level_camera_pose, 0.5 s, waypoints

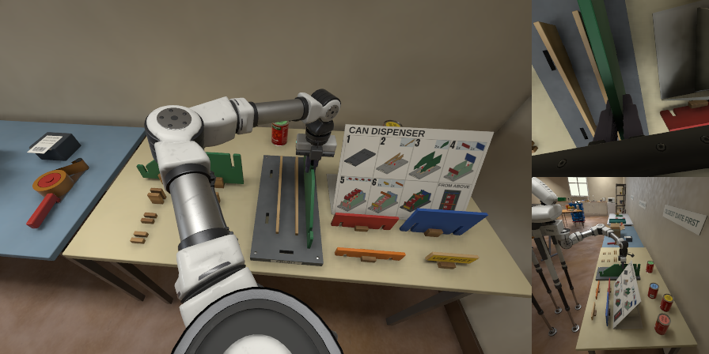R 145 516 504, 0 100 -1, 100 0 -8, 9. Base. Head -5 48. Camera 651, 0 74 67, 100 0 0
R536629376500600499600500492009 B500500500 E500500

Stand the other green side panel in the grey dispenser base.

R536628376500600498600500491030
